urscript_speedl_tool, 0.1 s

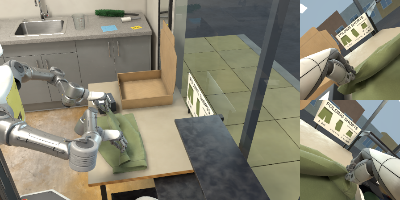R -148 1050 1092, 37 93 0, 93 -37 1, 0, tips 17 41 135, 27 55 136, 8 57 138, -11 51 132. L -262 1028 1394, 37 93 7, -91 37 -17, 0, tips 17 -41 135, 25 -53 136, 6 -54 136, -11 -51 132. Base. Camera 1139, 0 57 82, 100 0 0

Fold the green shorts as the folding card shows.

speedl(in_tool([-0.008, -0.048, 0.055, -0.01, 0.02, 0.04]), a=5) # right
rq_move(255) # right
set_thumb([0.000, 0.000, 0.000]) # right
set_index([0.000, 0.000, 0.000]) # right
set_middle([0.000, 0.000, 0.000]) # right
set_ring([0.000, 0.000, 0.000]) # right
speedl(in_tool([0.000, 0.073, 0.082, 0.00, 0.00, 0.00]), a=5) # left
rq_move(255) # left
set_thumb([0.000, 0.000, 0.000]) # left
set_index([0.000, 0.000, 0.000]) # left
set_middle([0.000, 0.000, 0.000]) # left
set_ring([0.000, 0.000, 0.000]) # left
set_base([0.000, 0.000, 0.00])
